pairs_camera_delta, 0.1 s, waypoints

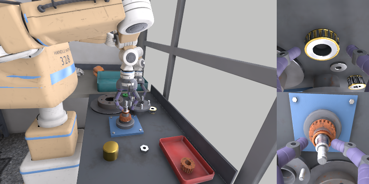R -59 73 656, -8 92 38, -97 2 -25, 35, tips 0 -31 145, 0 20 144. L -11 40 966, -5 100 4, 100 5 7, 71, tips 0 45 146, 0 -43 147. Base. Camera 427, 8 -92 -38

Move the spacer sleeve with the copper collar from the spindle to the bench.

R: position x=-1 y=+9 z=+4 rotation rx=+0.5 ry=-0.1 rz=+0.1 grip=+15 thumb thumb_x=+0 thumb_y=-3 thumb_z=+1 index index_x=+0 index_y=+13 index_z=+2 | L: position x=+0 y=+2 z=+1 grip=+1 thumb thumb_x=+0 thumb_y=+0 thumb_z=+0 index index_x=+0 index_y=+0 index_z=+0 | base forward=+0 left=+0 turn_left=+0.0
